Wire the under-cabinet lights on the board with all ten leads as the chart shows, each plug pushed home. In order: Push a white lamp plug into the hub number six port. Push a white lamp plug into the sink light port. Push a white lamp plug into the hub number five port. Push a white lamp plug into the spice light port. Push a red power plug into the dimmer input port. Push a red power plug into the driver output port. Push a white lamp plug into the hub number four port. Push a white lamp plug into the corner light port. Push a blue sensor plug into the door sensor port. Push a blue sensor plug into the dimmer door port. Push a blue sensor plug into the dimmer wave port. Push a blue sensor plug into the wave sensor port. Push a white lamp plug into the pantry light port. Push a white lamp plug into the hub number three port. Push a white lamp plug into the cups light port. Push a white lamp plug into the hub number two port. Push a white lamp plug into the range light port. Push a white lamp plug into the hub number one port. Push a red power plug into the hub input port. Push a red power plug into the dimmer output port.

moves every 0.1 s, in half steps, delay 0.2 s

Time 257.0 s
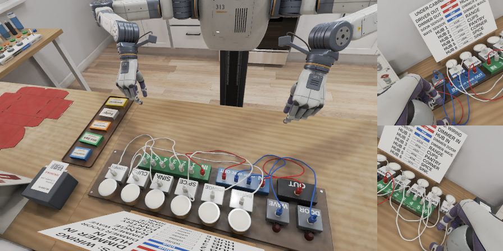C549 R442620392516599495472500404013t515527624i515567625m507543574r490540566l479539560e397579489 L560619356480598506529500596013t515473624i515433625m507457574r490460566l479461560e651568411

hold
hold
hold
hold
hold
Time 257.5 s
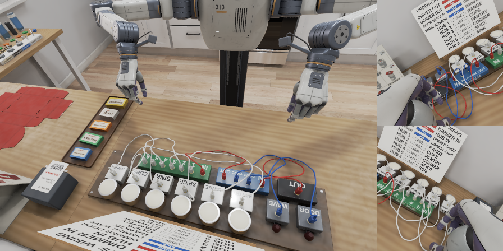C549 R442620392516599495472500404013t515527624i515567625m507543574r490540566l479539560e397579489 L562620357484599505528500596013t515473624i515433625m507457574r490460566l479461560e653569413

hold
hold
hold
hold
hold
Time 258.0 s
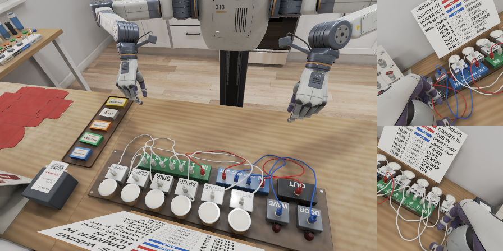C549 R442620392516599495472500404013t515527624i515567625m507543574r490540566l479539560e397579489 L562620357484599505528500596013t515473624i515433625m507457574r490460566l479461560e653569413

done
